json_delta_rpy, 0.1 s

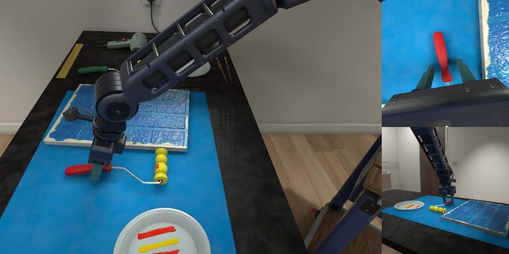R 825 645 27, 23 23 -95, 70 -71 0, 55. Camera 392 831 541, 47 -59 -66, -75 -66 6

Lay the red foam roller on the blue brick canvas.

{}
